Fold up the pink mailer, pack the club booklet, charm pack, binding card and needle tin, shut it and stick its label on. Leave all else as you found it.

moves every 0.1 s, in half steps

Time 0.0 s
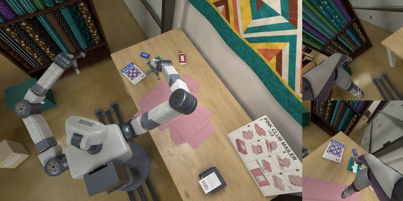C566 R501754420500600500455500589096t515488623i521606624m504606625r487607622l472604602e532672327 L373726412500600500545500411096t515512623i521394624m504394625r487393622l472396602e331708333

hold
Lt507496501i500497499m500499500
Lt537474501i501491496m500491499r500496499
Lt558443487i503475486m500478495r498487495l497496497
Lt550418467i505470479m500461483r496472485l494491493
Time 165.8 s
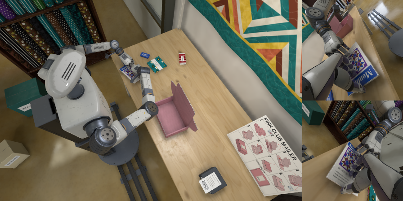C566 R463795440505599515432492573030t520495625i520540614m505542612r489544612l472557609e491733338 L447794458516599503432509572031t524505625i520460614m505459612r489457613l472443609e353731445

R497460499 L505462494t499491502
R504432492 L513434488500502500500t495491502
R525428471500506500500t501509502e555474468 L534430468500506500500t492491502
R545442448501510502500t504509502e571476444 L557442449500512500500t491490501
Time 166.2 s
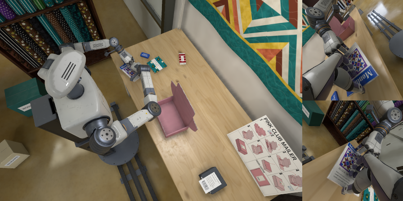C566 R465785438505599515433492574030t518495624i520540614m505542612r489544612l472557609e497730336 L449785457516599503433508573031t521506625i520460614m505459612r489457613l472443609e352728448

R562462430501514502500t505509502e575478424 L575460433499514498500t493489501
R567472425501516502500t505509501e566486417 L582470428499516498500t497490501
R568476422500516500500e556490411 L583478424497516499500t502491502
R566476423500516500500t500509501e550490411 L585478423498518501500t507492502
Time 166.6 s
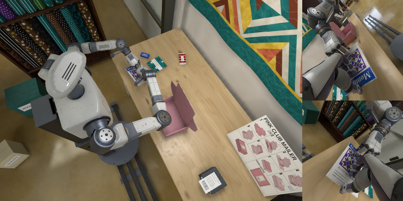C566 R477780426506599515440492579031t523495625i520540614m505542612r489544612l472557609e510727320 L461780446516599502439508579030t514504625i520460614m505459612r489457613l472443609e364732451

R566476423500516500500t497509501 L583478424500516500500t508492502
R568478422501518502500t495509502 L585478423500516500500t508491501
R569478424501518502500t495510502 L583478424497516499500t506491501
R568478422501516502500t496510501 L585478423497518499500t503491501
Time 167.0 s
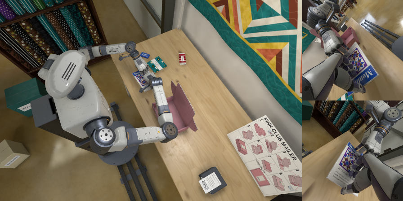C566 R492776409508599514450491586031t519495625i520540614m505542612r489544612l472557609e517725302 L479776430516599500449508586030t524505625i520460614m505459612r489457613l472443609e382740450

R568478422500516500500t498510501 L585478423499518498500t499491501
R566480423500516500500t501509501 L583478422500516500500t495491502
R565480421500514500500t504509502 L579480419500514500500t492490502
R560484418500512500500t505509502 L574484414500512500500t492490502
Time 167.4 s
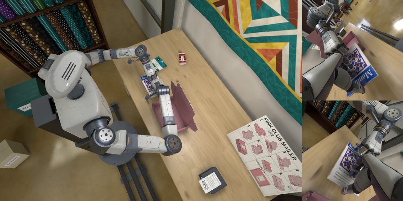C566 R505772394509599513459492591030t518495624i520540614m505542612r489544612l472557609e520722285 L495772416516599498459508591031t521505625i520460614m505459612r489457613l472443609e402744447

R555488414500508500500t505509501e504474411 L564488411499508498500t493490501
R550490411t504509501 L556490405t497490501
R545492409500502500500t502509501 L549494403497502499500t502491501
R542496407t499509501 L546496400t507492502
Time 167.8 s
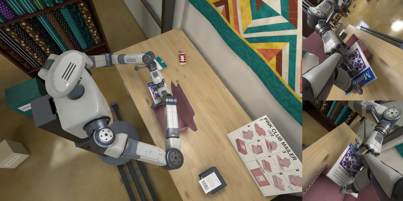C566 R514771379510599513462492592031t524495624i520540614m505542612r489544612l472557609e520718267 L505771401516599498462508592030t514504625i520460614m505459612r489457613l472443609e416747440

R540498408t497510502 L542498401t508492502e559518446
R542496407t495509502 L542496399t507492501
R542496405t495509501 L541496397t506491501
R540498406t496510501 L544496398t503491501
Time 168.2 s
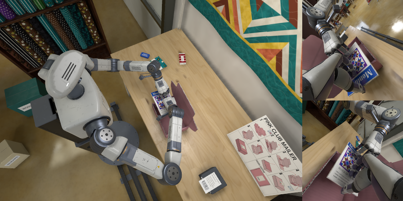C566 R523771360510599513463492593030t520495625i520540614m505542612r489544612l472557609e516713251 L513771383516599497463509592030t523505625i520460614m505459612r489457613l472443609e428749430

R539500408t498509501 L542500399t500491502
R535506416t501509501 L539506408t495491502
R527524437t504509502e480486462 L529526430t493490502
R516540464t505509502 L518538457t491489501
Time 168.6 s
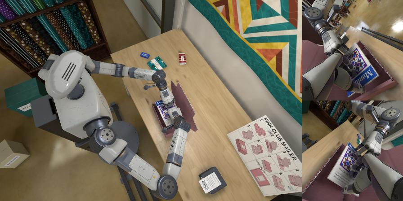C566 R531772341510599513463492593030t518495624i520540614m505542612r489544612l472557609e510709239 L522773364516599497463508592031t521505625i520460614m505459612r489457613l472443609e437750420

R505532488t505509502 L507532481t492490501
Rt504509501 L502512493t496490501
Rt502509501 Lt501491501
R497498503t499509501 Lt507492502
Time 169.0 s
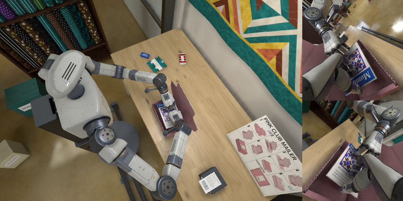C566 R532777340510599513463492593031t524495624i520540614m505542612r489544612l472557609e510710239 L523777363516599497463509592030t514504625i520460614m505459612r489457613l472443609e436750418

Rt497510501 Lt508492502
Rt495510501 Lt508492502
Rt495509501 Lt507491501
Rt496509501 Lt504491501
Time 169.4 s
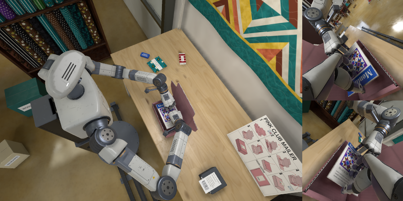C566 R532777339510599513463492593030t519496624i520540614m505542612r489544612l472557609e510710239 L523777362516599497463509592031t524505625i520460614m505459612r489457613l472443609e436751418

Rt499509502 Lt500491501
Rt502509502 Lt495491502
R497502503t505508502 L501502496t492490502
R501518504 L503518495t491490501
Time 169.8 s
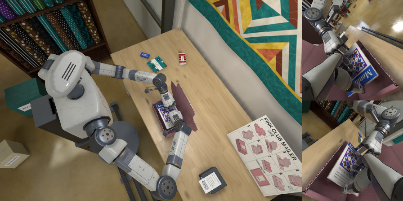C566 R532777339510599513463492593030t519495625i520540614m505542612r489544612l472557609e510710239 L523777362516599497463509592031t521505625i520460614m505459612r489457613l472443609e436751418

R503536503t505508501 L505538494t492490501
R501552504 L505554494t496491501
R499562503t501509501 L503562495t502491502
R497566503t498510501 L501566496t507492502
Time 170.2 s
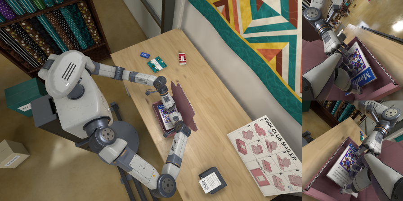C566 R533786339510599513463492593031t524495624i520540614m505542612r489544612l472557609e510714241 L523786362516599497463509592030t514504625i520460614m505459612r489457613l472443609e435752416

R497560503t495510501 L499560496t508492502
R497546503t494509501 L501546496t508492501
R497534505t495509501 L500534494t506492501
R497526505 L500526494
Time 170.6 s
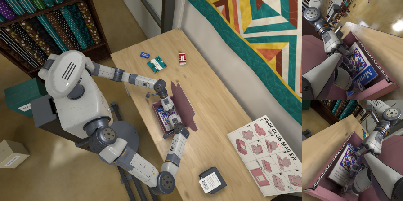C566 R533796339510599513463492593030t518496624i520540614m505542612r489544612l472557609e509719243 L524796362516599497463509592031t524505625i520460614m505459612r489457613l472443609e433754414

R497522503t501509502 L499522496t500491501
R498514501t504508502 L498512501t496491502
R501502496t505508502 L497504505t492490502
R503502489t505508501 L493504513t490490502
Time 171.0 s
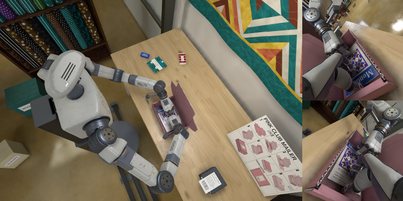C566 R533799339510599513463492593029t517496625i520540614m505542612r489544612l472557609e508721244 L523799362516599497463509592030t524505625i520460614m505459612r489457613l472443609e433754414

R506502486t505507501 L495502516t488491501
R503502489 L496502514t490493500
Rt504503500 Lt495495500
Rt504503500 Lt503496500
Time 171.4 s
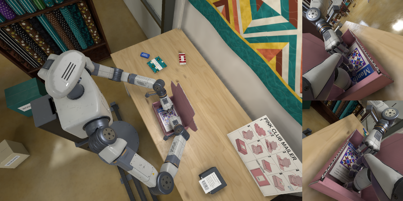C566 R534799337510599513463492592022t519503626i520540614m505542612r489544612l472557609e508720243 L522799365516599497463509592021t513496626i520460614m505459612r489457613l472443609e432755415

Rt504504500 L500502500t508495501
Lt508494501
Lt508493501
Re485522498 Lt507493500
Re472540498 Lt507494500
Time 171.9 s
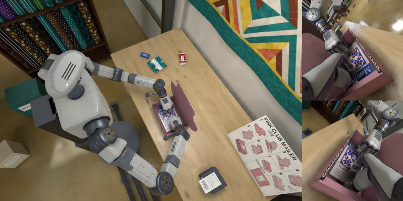C566 R534799337510599513463492592022t521504626i520540614m505542612r489544612l472557609e507721243 L522798365516599497463509592019t517493627i520460614m505459612r489457613l472443609e432754416

Re466550498
Re465550501 Lt506495500
Re463552503 Lt506495500
Re461552508
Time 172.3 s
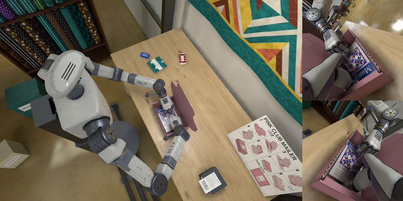C566 R534799337510599513463492592022t521504626i520540614m505542612r489544612l472557609e501730243 L522798365516599497463508593018t520493626i520460614m505459612r489457613l472443609e432754416

Re460554512
Re457556517
Re457558522 Lt505495500
Re454558527
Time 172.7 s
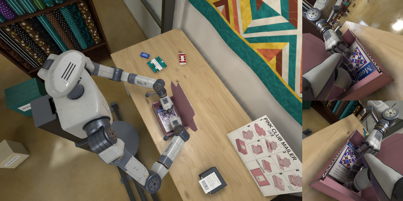C566 R534798337510599513463492592022t521504626i520540614m505542612r489544612l472557609e493740245 L522798365516599498463508593018t521493626i520460614m505459612r489457613l472443609e432754416

Re453556531
R500504500e453556538
Re459548536
hold
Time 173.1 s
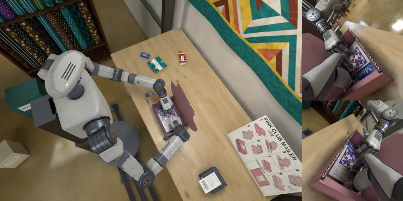C566 R534798337510599513463492592022t522504626i520540614m505542612r489544612l472557609e485751252 L522798365516599498463508593018t521493626i520460614m505459612r489457613l472443609e432754416

hold
hold
R497482499 L499482498
R497456499 L499456498
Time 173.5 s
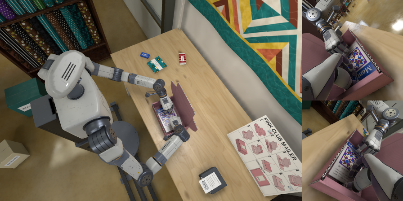C566 R533798337510599512463492592022t523504626i520540614m505542612r489544612l472557609e484751252 L522798365516599497463508593018t524492626i520460614m505459612r489457613l472443609e432754416

R500424500 L502424499t502495500
R501408502t500504501 L499408498t499495500
R501400502t496504501 L499398498t496495500
R500402494t489503500e523480493 L497402505t490497500
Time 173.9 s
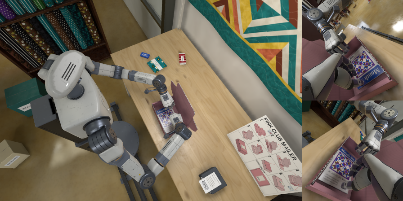C566 R533784337510599513463492592019t523507626i520540614m505542612r489544612l472557609e488747250 L522784365516599497463509592013t525488626i520460614m505459612r489457613l472443609e434751419

R498414465501502502500t487502499 L477424528t489498500
R497430436501506504500t490502499 L454444554t491499500
R501452416502518508500 L436460570e447500552
R511470413504528511500 L437464568
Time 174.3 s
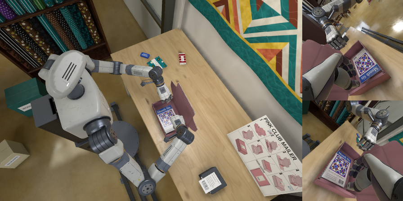C566 R533767327509599513468490594016t509510626i520540614m505542612r489544612l472557609e487742241 L515769373517599497463509592011t513486626i520460614m505459612r489457613l472443609e430750427

R519486419505534515500 L461476543t499500500
R524494423507534515500 L485492519
R527498427507536515500 L501500502501500502500
R525498432504532513500
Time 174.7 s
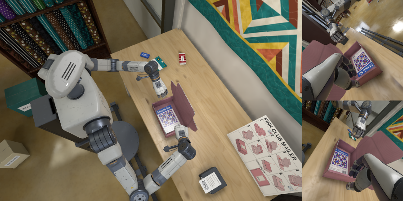C566 R537765312503599516491484598016t509510625i520540614m505542612r489544612l472557609e479738231 L510766379516599497463509592011t512486626i520460614m505459612r489457613l472443609e425749431

R515498455503522510500 L500500500
hold
hold
hold
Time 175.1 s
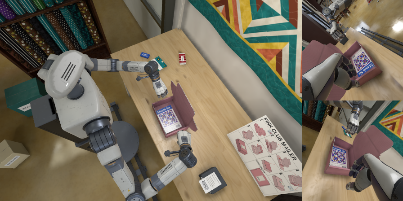C566 R539765306500598518502482598016t509510625i520540614m505542612r489544612l472557609e476737229 L510766379516599497463509592011t512486626i520460614m505459612r489457613l472443609e426749431

hold
hold
hold
L501500497
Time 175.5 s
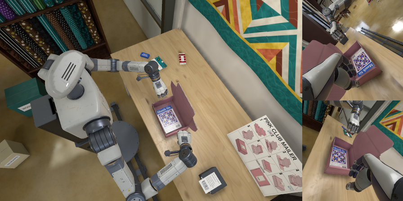C566 R539765306500598518502482598016t509510625i520540614m505542612r489544612l472557609e476737229 L510766379516599497463509592011t512486626i520460614m505459612r489457613l472443609e426749431

R500500500
hold
hold
hold
Lt500501500i500496502m500499500
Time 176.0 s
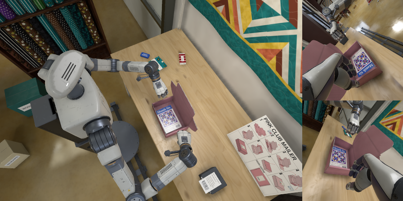C566 R539765306500598517502483598016t509510625i520540614m505542612r489544612l472557609e476737229 L510766378516599497463509592011t512486626i520460614m505459612r489457613l472443609e426749431

Lt500513500i502474510m498488506r499494503l500499500
Lt500531495i504442508m496462512r498473508l497488502
Lt502542485i501428496m496435505r496446505l493466498
Lt502537481i499440486m499429492r498428492l494446486
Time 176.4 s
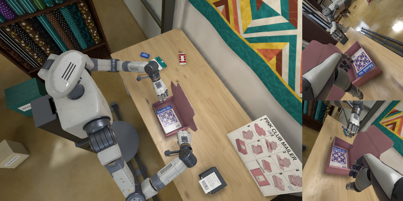C566 R539765306500598517502483598016t509510625i520540614m505542612r489544612l472557609e476737229 L510766378516599497463509592096t513521619i523395620m501409623r486417621l467420610e426749431

Lt501522485m503451487r501442485l499450478
Lt502509492i499484490m503477491l503470480
Lt501503497m502490494r501487492l502485486
Ll502493492
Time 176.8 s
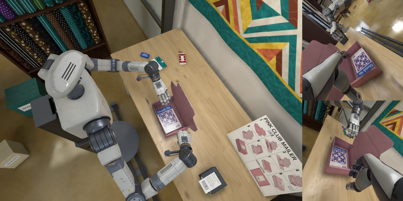C566 R539765306500598517502483598016t509510625i520540614m505542612r489544612l472557609e476737229 L510766378516599497463509592096t515536607i521371608m504372610r488371605l469379589e426749431

B500501498
Lt500500499 B500503490
Ll500499498 B500506479
B500509468
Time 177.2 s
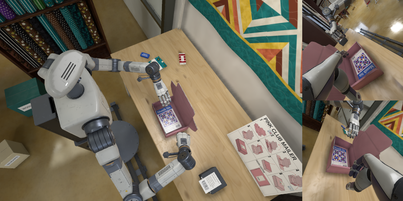C566 R538765303501598517504483598016t509510625i520540614m505542612r489544612l472557609e473737228 L511766376516599497465509593096t515536606i521371607m504370608r487370605l469375584e428749431

B500512457
B499515447
B498518439
B498521432
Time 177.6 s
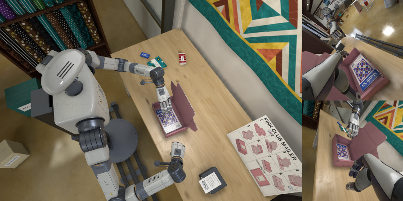C566 R530765289503598517518482597016t509510625i520540614m505542612r489544612l472557609e455737224 L514766366515599494479509597096t515536606i521371607m504370608r487370605l470377586e440749432

L498498501 B497522426
B495523421
B493524418
B491525417
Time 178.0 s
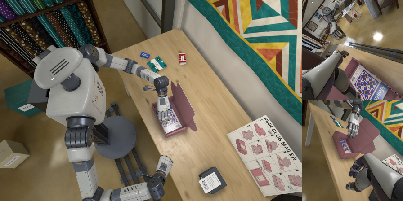C566 R512765271507598516539482590016t509510625i520540614m505542612r489544612l472557609e425737223 L513766349514599491501509600096t515536606i521371607m504370608r487370605l470377586e456749430

B490524416
B489522419
B488520422
B488519427
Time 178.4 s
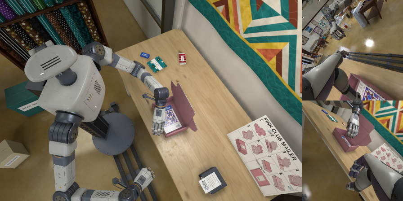C566 R484765253511598514561482577016t509510625i520540614m505542612r489544612l472557609e391737229 L505766328511599488527509596096t515536606i521371607m504370608r487370605l470377586e469749422

B489517433
B489514440
B490510450
B492508459
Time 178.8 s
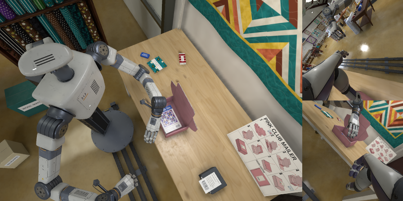C566 R465764246513598512572482567016t509510625i520540614m505542612r489544612l472557609e366737238 L497766317509599486541509591096t515536606i521371607m504370608r487370605l470377586e477749414

B494506469
B496504480
hold
hold
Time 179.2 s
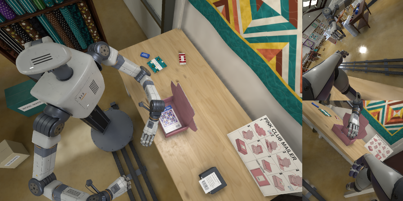C566 R456764244514598511576482562016t509510625i520540614m505542612r489544612l472557609e357737242 L493766313508599486546509588096t515536606i521371607m504370608r487370605l470377586e479749411

hold
hold
hold
hold
